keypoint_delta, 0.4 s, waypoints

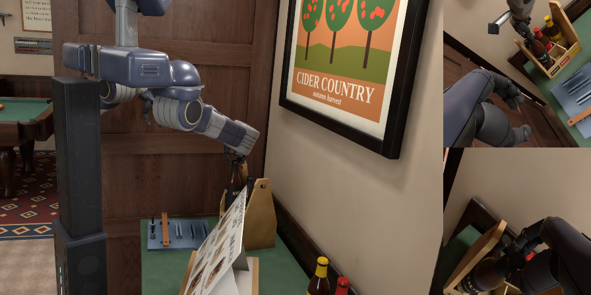R 83 481 1518, 6 100 2, 94 -7 34, 16, tips 15 31 124, 24 61 125, 4 62 125, -10 43 56, -22 42 51. L -258 346 1563, 0 100 -1, -99 0 -11, 31, tips 15 -24 125, 24 -70 125, 7 -70 125, -10 -40 66, -22 -39 59. Base. Camera 788, 2 27 96, 100 -6 0

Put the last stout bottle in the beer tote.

R510509503512499506485501497t502532486i498485494m501483491r500500500l500500500 L499500500506500500497500499t500500500m500501500r500500500l500500500 B500500500
